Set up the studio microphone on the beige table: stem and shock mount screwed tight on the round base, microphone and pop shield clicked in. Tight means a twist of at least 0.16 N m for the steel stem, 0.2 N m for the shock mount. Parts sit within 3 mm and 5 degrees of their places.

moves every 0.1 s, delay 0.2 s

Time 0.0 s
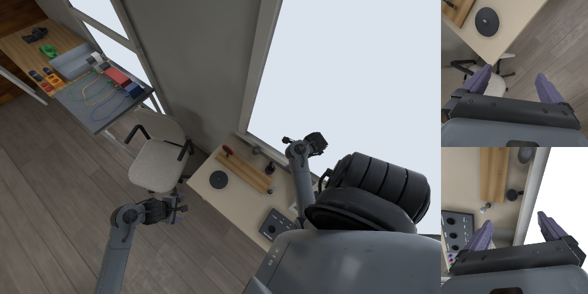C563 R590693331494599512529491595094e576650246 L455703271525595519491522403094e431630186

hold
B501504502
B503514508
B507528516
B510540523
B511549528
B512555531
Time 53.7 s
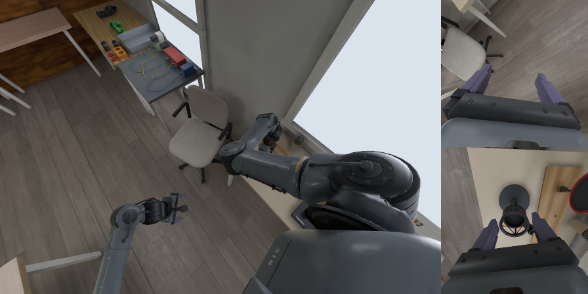C563 R565721353500600501554500584071e514627304 L454704274525595518489522403094e429631189

R500500500500449500500
R500500500500449500500
R500500500500449500500
R500501500500449500500
R500501500500448500500
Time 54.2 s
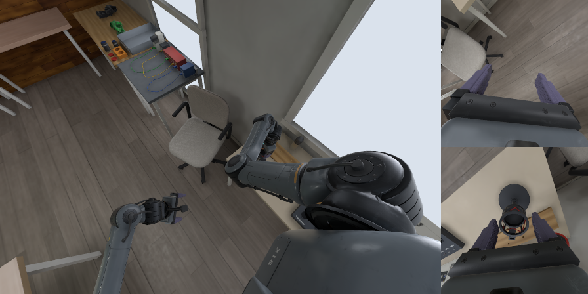C563 R565721353500600500459500591071e519636296 L454704274525595518489522403094e429631189

R500500500500449501500
R500500500500449501500
R501500500501449500500
R500500500501449500500
R500500500500449500500
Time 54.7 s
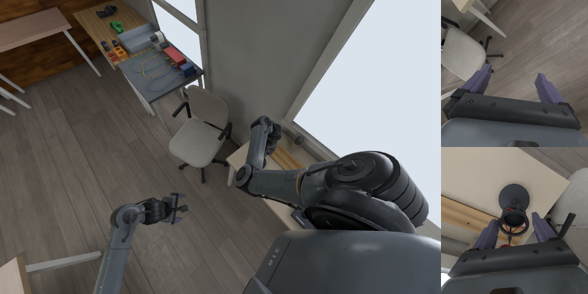C563 R565721353500600500401500515071e528643290 L454704274525595519489522403094e429631189

R500500500500453500500
R500500500500471500500
hold
hold
hold
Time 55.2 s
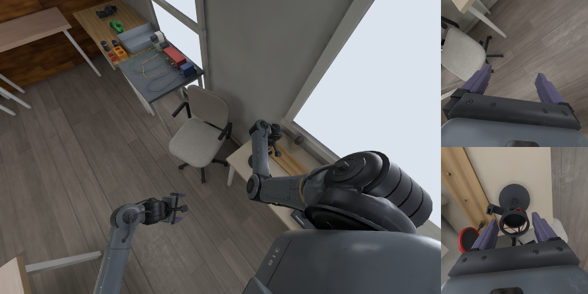C563 R565721353500600500418500443071e538649283 L454704274525595518489522403094e429631189

R501500499500500500500
R501500499500500500475
hold
hold
hold
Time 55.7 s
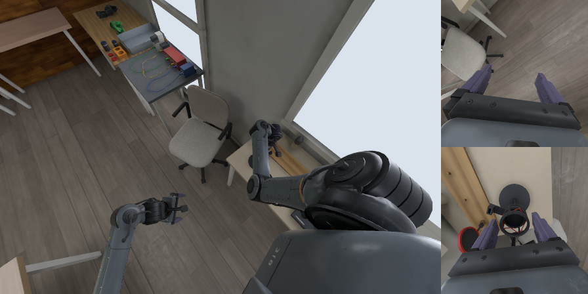C563 R565721353500600500418500443071e539649283 L454704274525595519489522403094e429631189

hold
hold
R500500500500504500500
R500500500500523500500
R500500500500542500500
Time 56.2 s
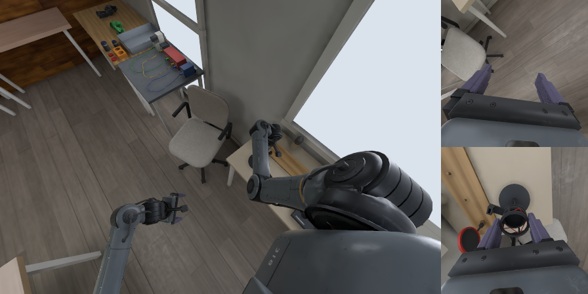C563 R565721353500600500417500444056e538649283 L454704274525595519490522403094e429631189

R500500500500551500500e476487514
R501500500500553500500
R500500500500553500500
R501500500500552500500
R501501500500552500500
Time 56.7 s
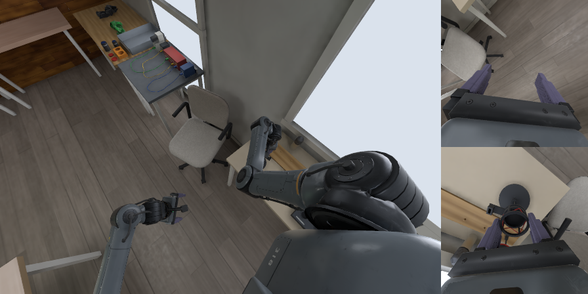C563 R565721353500600500403500525056e529644288 L454704274525595519489522403094e429631189

R501501500500553500500
R501501500500553500500
R501501500500553500500
R501501500500553500500
R501501500500553500500
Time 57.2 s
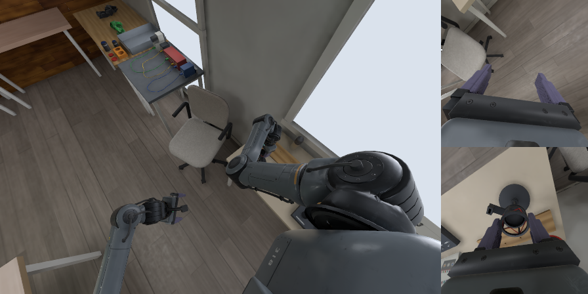C563 R565721353500600500470500596056e520637296 L454704274525595519489522403094e429631189

R501501500500553500500
R501501500500553500500
R501501500500552500500
R501501500500552500500
R501501500500553500500
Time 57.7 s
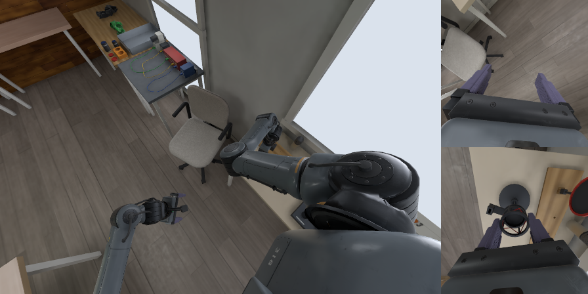C563 R565721353500600500566500575056e514628304 L454704274525595519490522403094e429631189

R501501500500553500500
R501501500500553500500
R501501500500553500500
R501501500500553500500
R500501500500553500500
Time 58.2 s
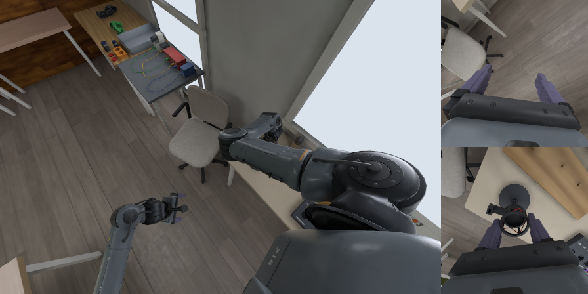C563 R565721353500600500599500483056e512619313 L454704274525595519490522403094e429631189

R500501500500552500500
R500501500500553500500
R500501500500553500500e505486514
R500501500500553500500e502494506
R500501500500552500500e502495505
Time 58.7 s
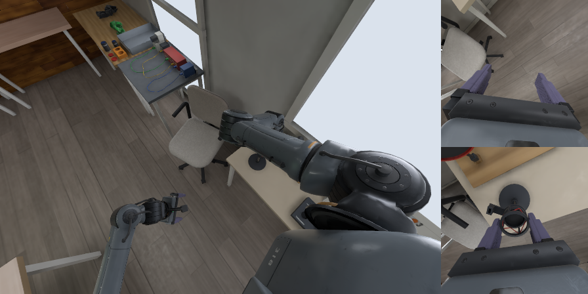C563 R565721353500600500537500407056e513608323 L454704274525595519490522403094e429631189

R500501500500549500513
R500501500500530500500
R500501500500510500500
hold
hold
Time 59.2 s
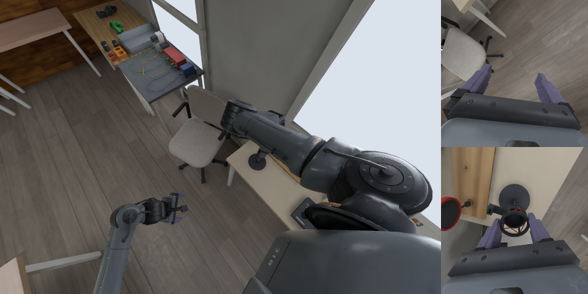C563 R565721353500600500461500408056e515602328 L454704274525595519490522403094e429631189

hold
R501499501500496500500
R500499500500477500500
R500500500500457500500
R500501500500449500500
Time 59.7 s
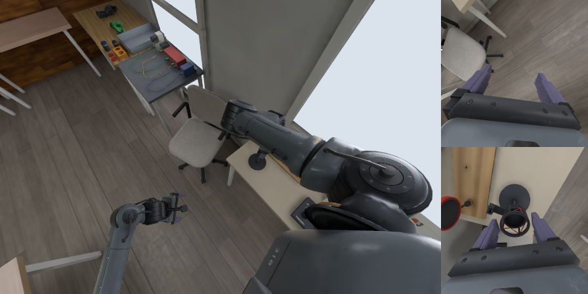C563 R565721353500600500468500405069e515603328 L454704274525595519489522403094e429631189

R500500500501448500500
R500500500501447500500
R500501500500447500500e499522480
R500501500500448500500
R500500500500448500500
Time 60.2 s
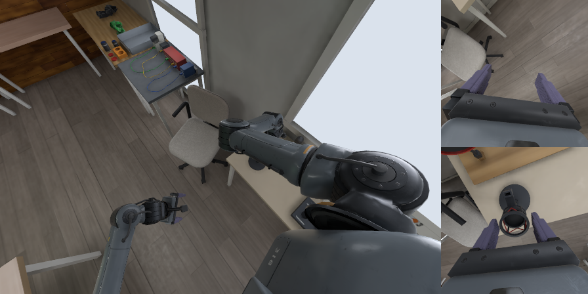C563 R565721353500600501561500421069e512613318 L454704274525595518489522403094e429631189

R500500500500447500500
R500500500500447500500
R500500500500447500500
R500500500500448500500
R501500500500448500500
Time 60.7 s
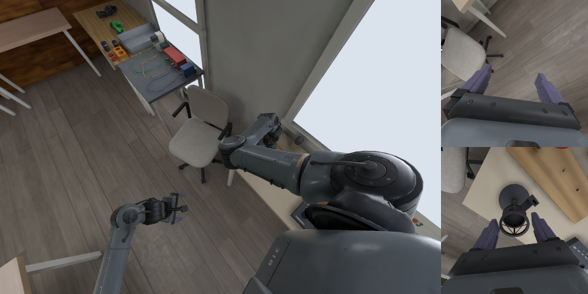C563 R565721353500600500599500511069e513624308 L454704274525595518489522403094e429631189

R501501500500448500500
R500501500500448500500
R500500500500447501500
R500500500500447501500
R500500500500448500500
